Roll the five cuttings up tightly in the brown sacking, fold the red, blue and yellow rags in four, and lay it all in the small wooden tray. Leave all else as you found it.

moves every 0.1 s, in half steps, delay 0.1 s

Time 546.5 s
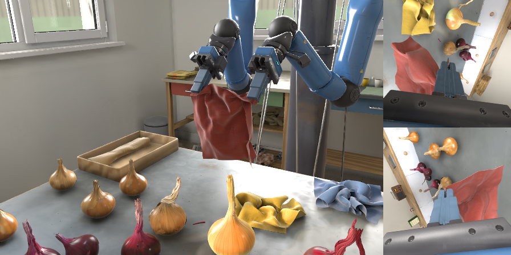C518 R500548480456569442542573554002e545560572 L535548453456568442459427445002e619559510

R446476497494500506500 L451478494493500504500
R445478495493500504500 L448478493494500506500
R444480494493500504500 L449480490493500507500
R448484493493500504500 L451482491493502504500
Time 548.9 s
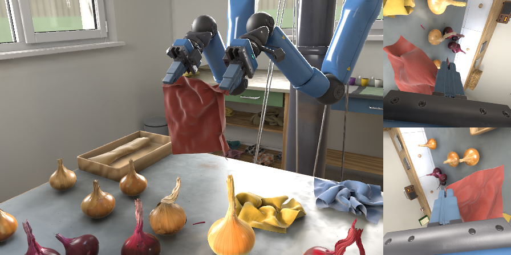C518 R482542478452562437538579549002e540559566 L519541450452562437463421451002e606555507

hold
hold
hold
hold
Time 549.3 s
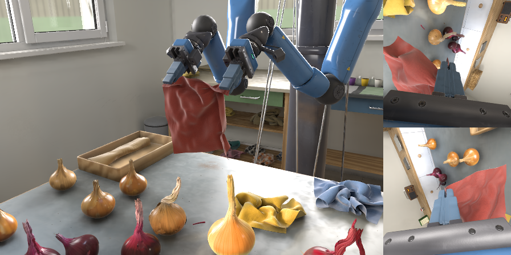C518 R482542478452562437538579549002e540559566 L519541450452562437463421451002e606555507

hold
hold
hold
hold
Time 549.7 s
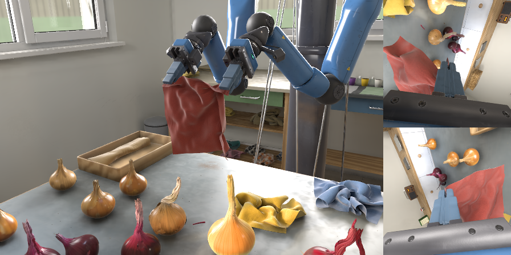C518 R482542478452562437538579549002e540559566 L519541450452562437463421451002e606555507

R492506495502500499500 L496506493502498499500
R487512491503500498500 L491514487503498498500
R484516489505500497500 L490516485503500498500
R484516489505500497500 L492514484503502498500
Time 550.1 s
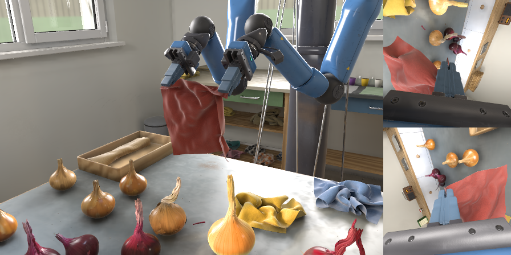C518 R480543477453563438538577550002e539558565 L518543448453563438462423449002e605555506

R485514491503500498500 L492514484505500497500
R485514491503500498500 L492514484504500495500
R485514491505500497500 L491514487502500496500
R485514491505500497500 L491514487503500498500
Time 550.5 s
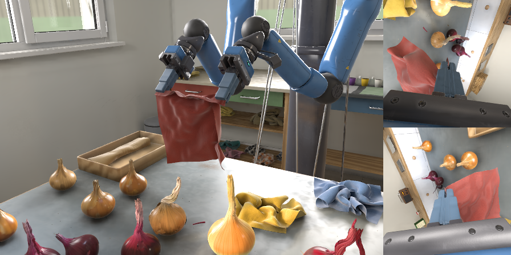C518 R476547474455567441540575553002e537558563 L516547444455566440460425447002e603554504

R485514491503500498500 L490516485505500497500
R485514491503500498500 L491514487505500497500
R491508494 L495508492
hold
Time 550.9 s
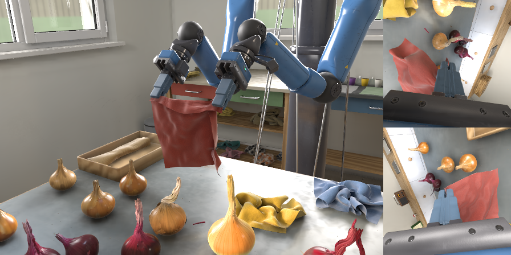C518 R473550472456569443542572555002e534557560 L514550441457569442458428445002e601553502

hold
hold
hold
hold
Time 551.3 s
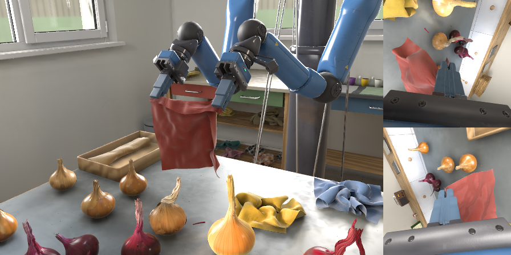C518 R473550472456569443542572555002e534557560 L514550441456569442458428445002e601553502

hold
hold
hold
hold
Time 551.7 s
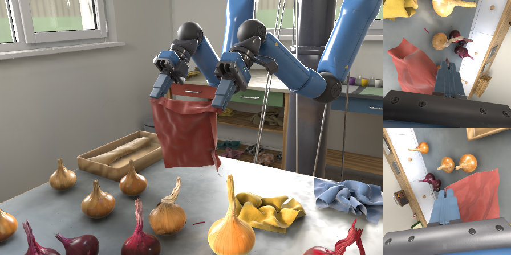C518 R473550472456569443542572555002e534557560 L514550441456569442458428445002e601553502

hold
hold
hold
hold
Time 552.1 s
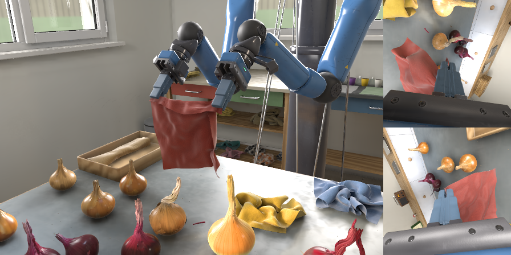C518 R473550472456569443542572555002e534557560 L514550441456569442458428445002e601553502

hold
hold
hold
hold
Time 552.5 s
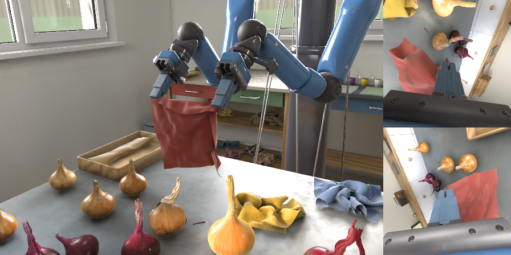C518 R473550472456569443542572555002e534557560 L514550441456569442458428445002e601553502

hold
hold
hold
hold
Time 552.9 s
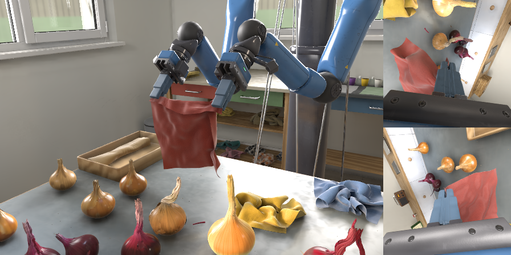C518 R473550472456569443542572555002e534557560 L514550441456569442458428445002e601553502

R500502500 L501502502
R503514505502500496500 L505514504503500498500
R505528511506500494500 L508528509507500496500
R510534515508500495500 L511534514506500494500
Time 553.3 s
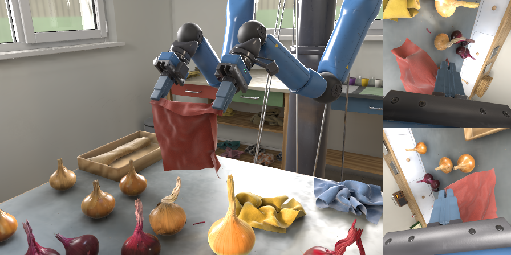C518 R473552473457571444543571556002e534557560 L514553442457571444458429443002e601553502

R515536519508500495500 L515536519507500493500
R520536527508500495500 L522536526508500495500
R526536533507500493500 L525536531508500495500
R531538537509500492500 L529538538509500492500
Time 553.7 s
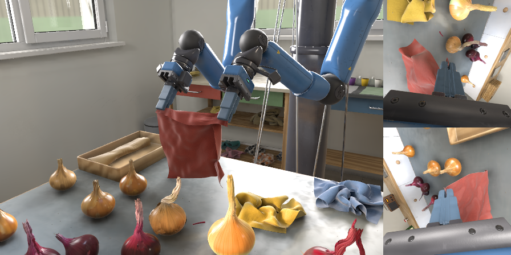C518 R477561478460576448546565561002e537558564 L518561447461576448455435440002e605555504

R532540542510500493500 L533540543509500492500
R533542543512500492500 L533542543512500492500
R534544545512500490500 L533544543513500491500
R534546545512500490500 L533546543512500490500
